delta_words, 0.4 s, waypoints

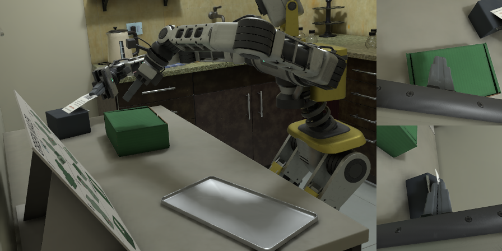R -349 333 1495, -28 20 -94, -22 -97 -14, 0. L -194 290 1249, -67 74 2, 3 0 100, 0. Base. Camera 447, -2 30 95, 100 7 0

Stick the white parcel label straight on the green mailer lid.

R right 78 up 30 near 10 cw 5 open 1 L right 0 open 1 B500500500
